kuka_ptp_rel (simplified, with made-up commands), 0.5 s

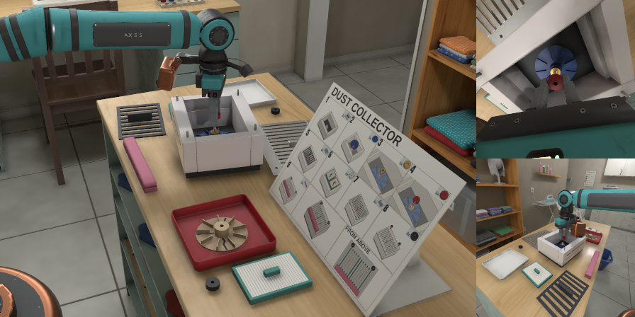R joints 26 12 84 0 84 -155, 708 -316 113, 0 0 -100, -78 -63 0, 28. Camera -144 -1240 775, 60 59 -54, 70 -71 1

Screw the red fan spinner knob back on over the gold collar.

PTP_REL {A1 0.01, A2 -0.01, A3 0.76, A4 0.01, A5 -0.75, A6 -0.01}
GRIP(0.1)
